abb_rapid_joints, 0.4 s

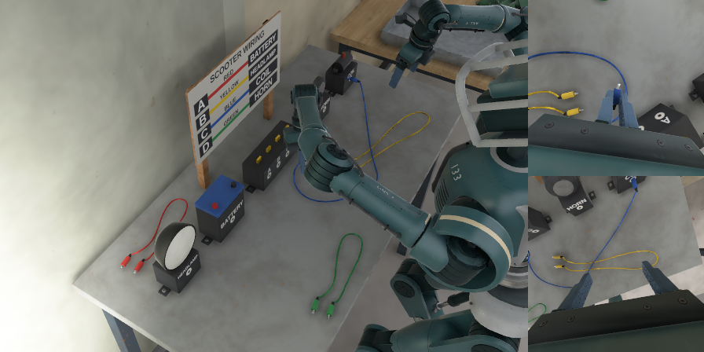R joints 140 70 -111 121 -73 98 -120, 371 -308 219, 21 -4 -98, -19 -98 0, 88. L joints 103 -1 -111 59 -65 98 9, 491 18 69, -21 23 -95, 73 68 0, 11. Torso joints 324. Base. Camera 54 941 1133, 36 -58 -73, -85 -52 0
T_ROB_R: MoveAbsJ [140.5,70.0,-111.2,121.2,-73.1,98.3,-119.7], vmax, fine, tool0;
T_ROB_R: g_MoveTo 88.3;
T_ROB_L: MoveAbsJ [103.2,-1.2,-110.8,59.0,-65.0,97.6,8.5], vmax, fine, tool0;
T_ROB_L: g_MoveTo 11.5;
Set_torso [324.4];
Set_base [0.0,0.0,0.0];

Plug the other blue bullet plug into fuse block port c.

T_ROB_L: MoveAbsJ [103.4,-3.4,-110.4,60.3,-69.5,97.3,-5.8], vmax, fine, tool0;
T_ROB_L: g_MoveTo 0.3;
Set_base [0.1,0.0,0.0];
